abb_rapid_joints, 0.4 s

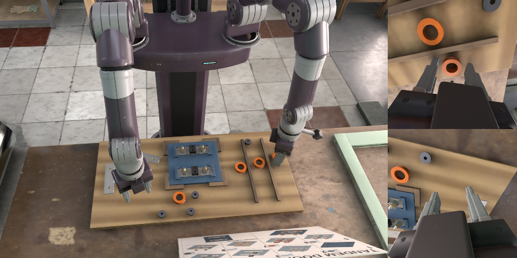R joints -1 47 22 75 1 35 -22, 524 -176 87, 0 1 -100, 39 -92 0, 52. L joints 16 41 31 97 0 11 -129, 400 287 37, 0 0 -100, -92 38 0, 52. Torso joints 780. Base. Camera 938 -75 899, -61 8 -79, 10 100 3
T_ROB_R: MoveAbsJ [-1.4,47.4,22.5,75.1,0.6,34.9,-21.9], vmax, fine, tool0;
T_ROB_R: g_MoveTo 51.7;
T_ROB_L: MoveAbsJ [16.1,40.6,31.4,96.7,0.1,11.4,-128.6], vmax, fine, tool0;
T_ROB_L: g_MoveTo 52.4;
Set_torso [779.9];
Set_base [0.0,0.0,0.0];

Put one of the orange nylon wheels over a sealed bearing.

T_ROB_L: MoveAbsJ [16.1,41.1,31.5,96.4,0.1,11.0,-128.6], vmax, fine, tool0;
